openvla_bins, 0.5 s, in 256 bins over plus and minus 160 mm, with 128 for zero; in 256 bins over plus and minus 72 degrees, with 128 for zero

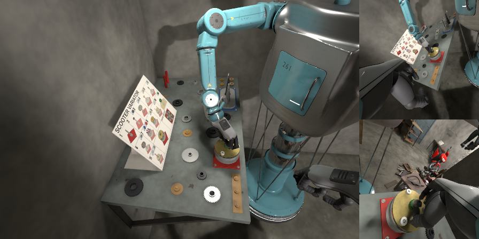R 207 110 805, 12 72 68, 50 55 -67, 15, tips 17 26 106, 17 68 108, 7 44 74. L 323 183 443, 12 72 68, 71 42 -57, 14, tips 17 -27 106, 17 -68 108, 6 -44 74. Base. Camera 757, -12 -72 -69

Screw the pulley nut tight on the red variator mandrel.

130 128 128 118 71 74 38 128 128 128 128 128 128 128 128 128 128 128 128 128 128 128 39 128 128 128 128 128 128 128 128 128 128 128 128
